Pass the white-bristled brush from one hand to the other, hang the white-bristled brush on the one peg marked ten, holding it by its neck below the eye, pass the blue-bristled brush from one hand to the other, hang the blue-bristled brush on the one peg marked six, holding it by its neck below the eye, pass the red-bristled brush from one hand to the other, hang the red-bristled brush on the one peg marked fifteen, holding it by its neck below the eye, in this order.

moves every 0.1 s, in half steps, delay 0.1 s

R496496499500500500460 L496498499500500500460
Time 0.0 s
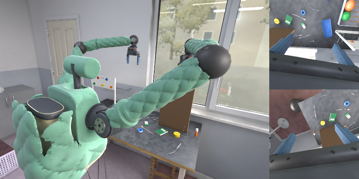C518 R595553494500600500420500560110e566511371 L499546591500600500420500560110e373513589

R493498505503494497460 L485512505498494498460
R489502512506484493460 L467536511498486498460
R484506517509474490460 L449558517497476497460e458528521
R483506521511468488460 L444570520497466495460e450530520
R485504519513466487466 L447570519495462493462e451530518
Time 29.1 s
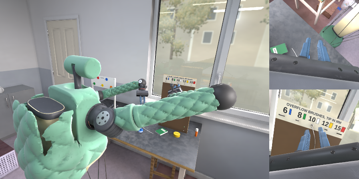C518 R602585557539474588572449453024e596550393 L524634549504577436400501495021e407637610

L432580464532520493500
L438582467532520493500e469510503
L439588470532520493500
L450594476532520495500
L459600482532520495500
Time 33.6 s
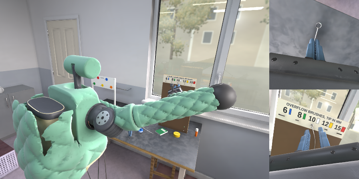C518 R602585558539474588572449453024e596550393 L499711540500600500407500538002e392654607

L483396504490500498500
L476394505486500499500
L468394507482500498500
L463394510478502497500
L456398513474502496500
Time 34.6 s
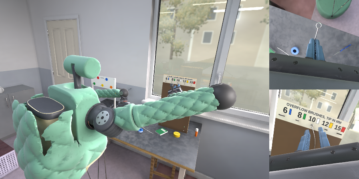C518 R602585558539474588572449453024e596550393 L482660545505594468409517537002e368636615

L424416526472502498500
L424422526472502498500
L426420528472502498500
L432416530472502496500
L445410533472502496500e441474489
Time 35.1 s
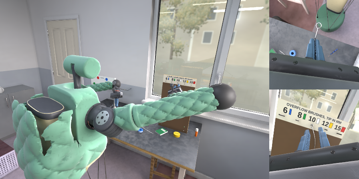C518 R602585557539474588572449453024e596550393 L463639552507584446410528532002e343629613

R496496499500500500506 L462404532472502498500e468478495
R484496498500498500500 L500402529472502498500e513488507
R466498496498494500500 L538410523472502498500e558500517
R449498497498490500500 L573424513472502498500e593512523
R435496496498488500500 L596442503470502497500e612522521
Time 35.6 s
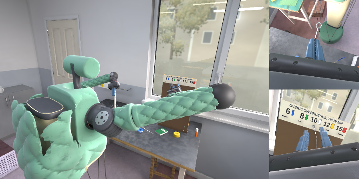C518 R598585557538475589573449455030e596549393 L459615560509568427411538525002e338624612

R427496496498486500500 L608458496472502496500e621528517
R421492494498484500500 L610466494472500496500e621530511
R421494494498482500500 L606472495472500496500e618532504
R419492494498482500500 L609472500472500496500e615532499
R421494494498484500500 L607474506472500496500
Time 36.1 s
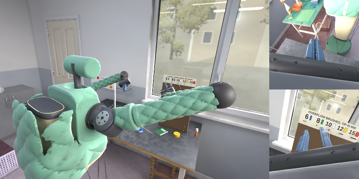C518 R581585557526476594578448465030e595548392 L485604561509547412413546515002e365630616

R423494497498484500500 L604474511472500496500
R421494496498484500500 L605476516472500496500
R421494496498484500500 L605476518475500494500
R421496496496484499500 L602478521475500494500e610518478
R422496499496484499500 L599480523474500496500e606514475
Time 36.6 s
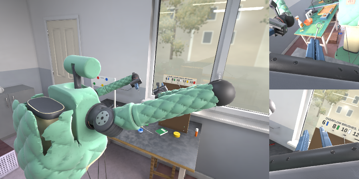C518 R561584556513478597582447478030e594545394 L514597564509524403414551504002e394636613

R426496502498484500500 L591482525476500497500e601512472
R433496507498484500500 L581484524478500497500e593512470
R447500517498488500500 L566488523484500496500e578502475
R460502524500492500500 L553492518488500497500
R471500526500494500500 L542490516492500498500
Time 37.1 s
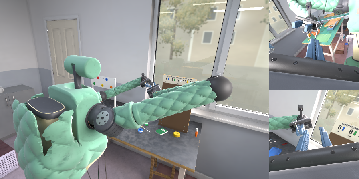C518 R545584558500481598584447490030e593542400 L537594571509504400416554495002e416638607

R484500523 L530492513494500499500
R491500512 L515494505
R495498503
hold
L496496499
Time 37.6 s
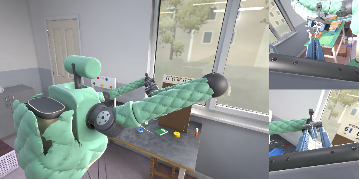C518 R541585562497481598584447492030e593540406 L545593573508499400416554493002e424637605

hold
hold
R498498502
R499498504
R498498502
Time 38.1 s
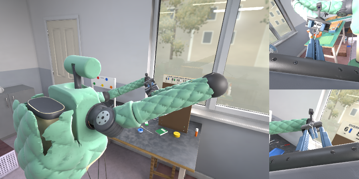C518 R541585563497481598584447492030e593540406 L545593573508499400416554493002e424637605

hold
hold
hold
hold
hold
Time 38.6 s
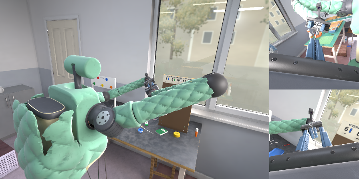C518 R542585563497481598584447492030e593541407 L545593573508499400416554493002e424637605

hold
hold
R494498519
R494500537500500498500
R493504550
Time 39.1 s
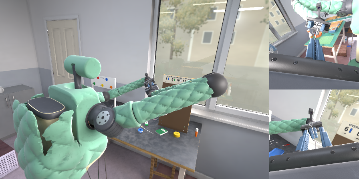C518 R542585564498481598584447492030e593540408 L545593573508499400416554493002e424637605

R495504548
R496502536e503514548
R497500524e506516538
R496500509e504512526
Re502508519
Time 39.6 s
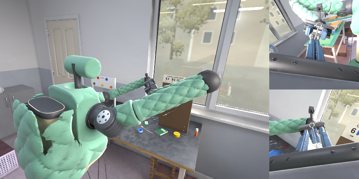C518 R542587575497481598584447492030e592540419 L545593573508499400416554493002e424637604

hold
R496496501500500498470
R496496501 L496498501
hold
hold
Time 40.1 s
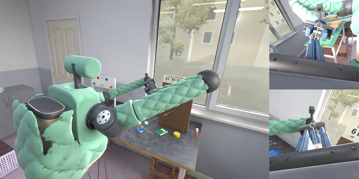C518 R541587575497480598584446492022e592540420 L545593573508499400416554493002e424637605

hold
hold
hold
hold
hold
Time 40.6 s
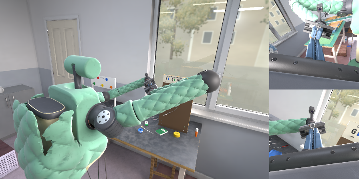C518 R541587575497480598584446492001e592540420 L545593573508499400416554493002e424637605

hold
hold
hold
L496496499500500500519
hold
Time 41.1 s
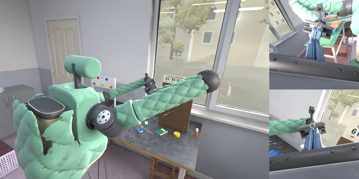C518 R541587575497481598584446492001e592540420 L545593573508499400416554493002e424637605

hold
hold
L495498503
L492498533
R498496500 L491498568
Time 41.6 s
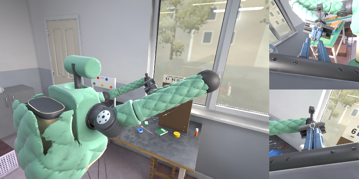C518 R541587575497480598584446492001e592540420 L545593574508499400416554493021e424637605

R515496497502504500500 L488496590
R536494496502512500500 L487496591
R566492490504522501500 L490496580e523468497
R587488489504530501500 L490496561e523470497
R600490486506534501500 L492496533e519478496
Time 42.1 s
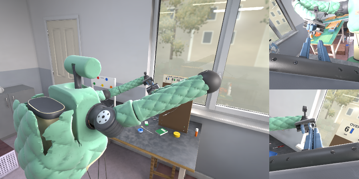C518 R549587575505479598583447484001e593540418 L543593594509499400416554492021e425632606

R603490491506538501500 L495496511e520488494
R595494507506536501500 Le523498491
R582498529504532501500 L496498501
R560504544502522500500
R540504548502512500500
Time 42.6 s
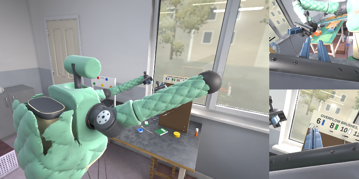C518 R575585575534475591575449458001e592540419 L542593598508499400416554493021e426630606

R524502538
R513500525
R505498513
hold
hold
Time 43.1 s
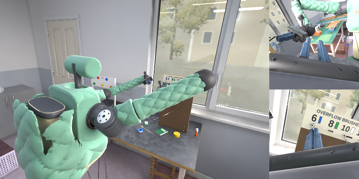C518 R582587584538474589573450454001e592540427 L543593599508499400416554493021e426630606

hold
hold
L496498499
hold
hold
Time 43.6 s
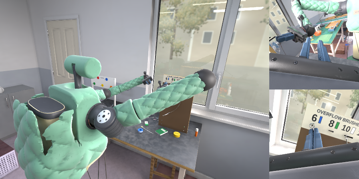C518 R582587584538474589573449454001e592540428 L542593599508499400416554493021e426630606

hold
L496498499
hold
R496496499
hold
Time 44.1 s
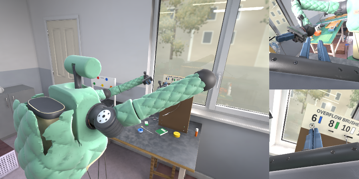C518 R582587584538474589573450454001e592540428 L542593599508499400416554493021e426630606

hold
hold
R498496502
R501496506
R502496511
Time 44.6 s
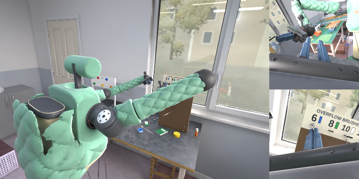C518 R582587584539474589573450454001e592540428 L542593599508499400416554493021e426630606

R503498513
R505500515
R508500520
R508500520e503518533
R506500520e503518531
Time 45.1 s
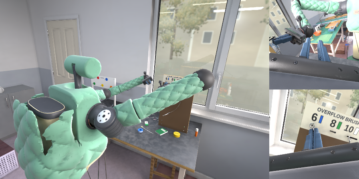C518 R584587588539474589573450454001e591540431 L542593599508499400416554493021e426630606

R503500513
R501500506
hold
hold
hold
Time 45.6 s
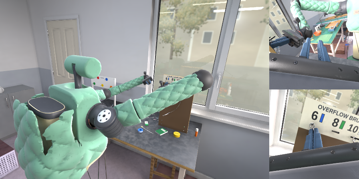C518 R586588591539474589573449454001e591542433 L543593599508499400416554493021e426630606

hold
hold
R494496499
hold
hold
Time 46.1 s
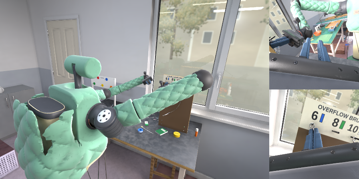C518 R586588591539474589573450454001e591541433 L542593599508499400416554493021e425630606

hold
hold
hold
hold
hold
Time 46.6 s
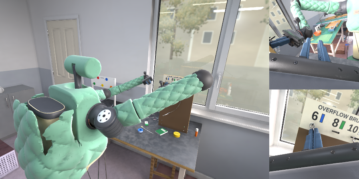C518 R586588591538474589573450454001e591541433 L542593599508499400416554493021e426630606

hold
hold
hold
hold
hold
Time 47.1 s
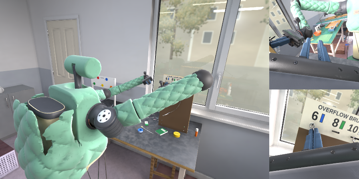C518 R586588591538474589573450454001e591541433 L542593599508499400416554493021e426630606

hold
hold
hold
R496496499500500500523
hold
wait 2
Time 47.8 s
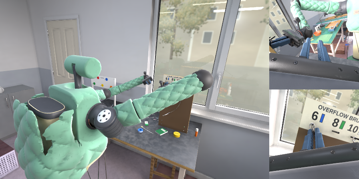C518 R586588591539474589573450454018e591541433 L542593599508499400416554493021e426630606

R491492488 L487486493500500500510
R479488465 L471470483
R473476438500500502500 L453450473
R473460420498500508500 L440434466e466492515
R482448416495498515500 L435426461e466490515
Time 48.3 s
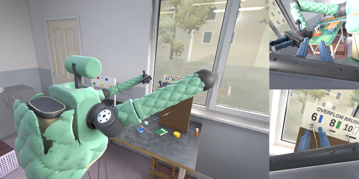C518 R583587585539475589573450454024e592540427 L538588596508499400416554493031e421631608

R495442423490498524500 L435426463e468490513
R510438430489498530500 L437428463498500500500e466490513
R518432438490496535500 L436428465
R523430446490496535500 L436430465
R528426451489496532500e474474424 L436430465
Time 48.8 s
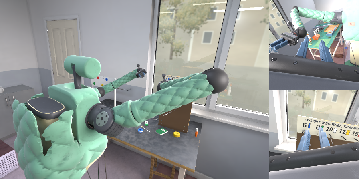C518 R583572565541490591584464459024e589534399 L522570586509499400416554492031e408628612

R530426458489498530500e469466438 L438432465
R531430464489498528500e466460453 L445440469
R527440471490498524500e464456469 L454450475
R524450477494498519500e467458482 L463460481
R516466485495500511500e478468497 L474474488
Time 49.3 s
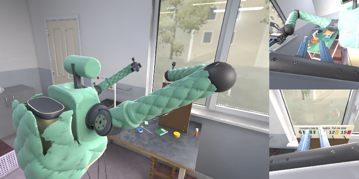C518 R592555554538509592592485463024e580525379 L508554577509499400416554492031e399624615

R506482493e491484510
Re502496517 L496496499
R498498500500500500500
hold
hold
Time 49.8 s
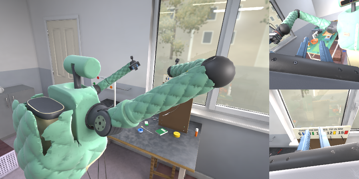C518 R594551553537513592593489464024e576521377 L505551576509499400416554492031e397622616

hold
hold
R494496499 L492496500
R494496499
hold
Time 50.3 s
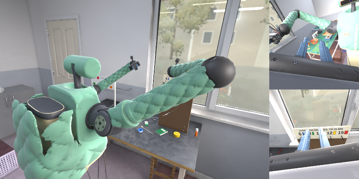C518 R594551552537513592593489464024e576521376 L505551576509499400416554492031e397623616

hold
hold
B500500502
B501499506
B503499513
B504498520
